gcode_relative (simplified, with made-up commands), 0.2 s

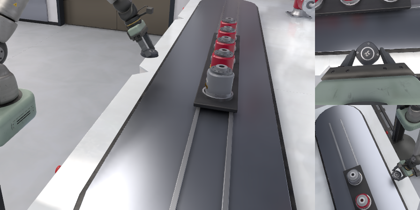R 502 -409 989, 2 -54 -84, -100 -3 0, 74. Base. Camera -829 -706 1451, 87 16 -47, 21 -98 6

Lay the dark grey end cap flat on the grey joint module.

G91 G1 X-29.6 Y-32.7 Z12.2 A0.0 B0.0 C0.0 S64.3
